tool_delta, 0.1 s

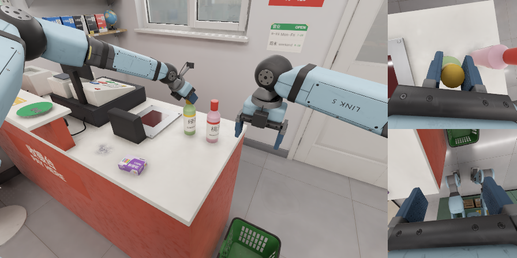R 174 306 405, 0 100 0, 87 0 -50, 94. L -13 352 746, 49 76 42, 65 0 -76, 31. Camera 536, 0 57 82, 100 0 0

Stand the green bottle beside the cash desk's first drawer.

R499500500 L499500501500500500540
